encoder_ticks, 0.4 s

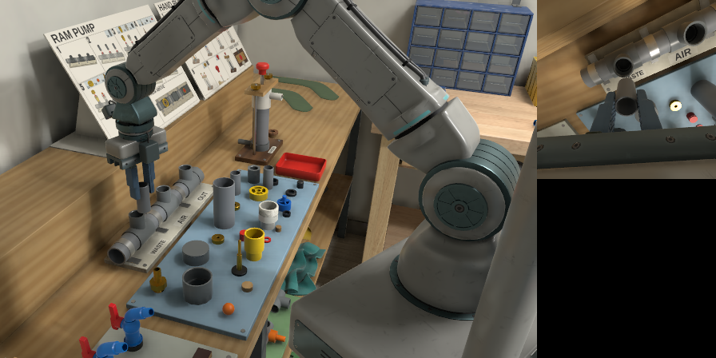R joints -19 46 5 84 -5 51 13, 608 224 933, 0 -1 -100, 22 -98 1, 25. Torso joints 564. Base. Camera -204 589 1433, 67 -57 -48, -64 -77 4
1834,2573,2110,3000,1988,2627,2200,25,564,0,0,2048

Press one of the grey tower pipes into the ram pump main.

1835,2605,2111,2930,1986,2662,2190,0,564,0,0,2048
